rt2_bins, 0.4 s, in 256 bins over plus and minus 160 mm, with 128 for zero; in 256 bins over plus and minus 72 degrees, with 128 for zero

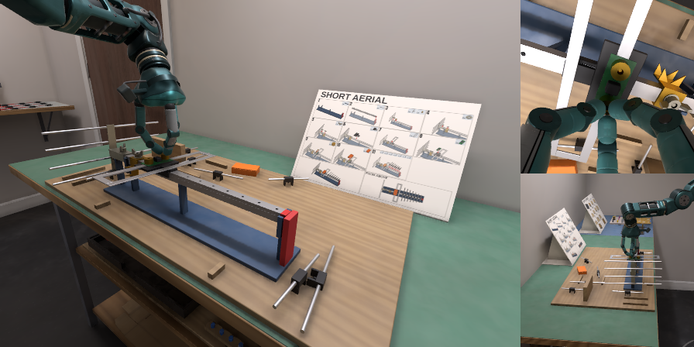R 576 107 147, 0 1 -100, 18 98 1, 5, tips 0 -11 153, 9 5 153, -9 5 152. Base. Camera 244 -362 315, 78 50 -38, 56 -83 5

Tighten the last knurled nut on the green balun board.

0 128 128 128 128 128 209 247 128 128 128 128 128 128 128 128 128 128 128 128
